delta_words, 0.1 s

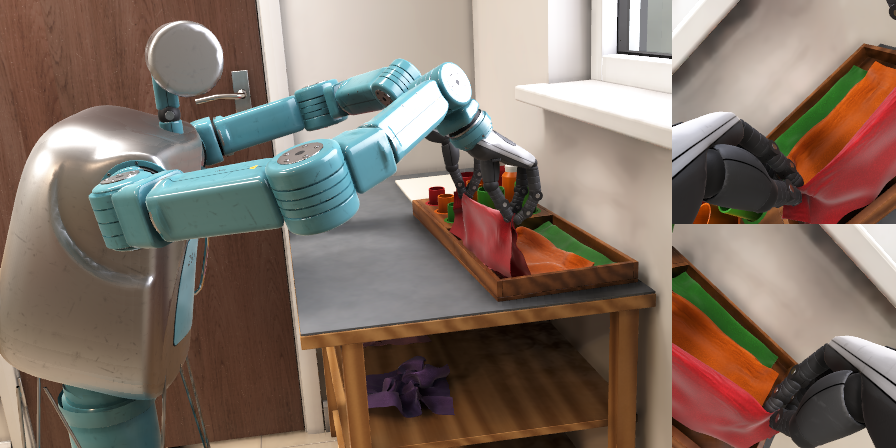R 236 316 1071, 0 100 0, 99 0 15, 0, tips 12 45 122, 22 52 124, 3 56 125. L 199 322 1257, 0 100 1, -99 0 -15, 0, tips 14 -45 125, 23 -54 125, 4 -52 126. Base. Camera 442, -2 28 96, 100 9 0

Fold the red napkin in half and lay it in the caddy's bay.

R right 0t507526487i497482491m501488494 L right 0 tipaway 0t505467483i497519491m501512493
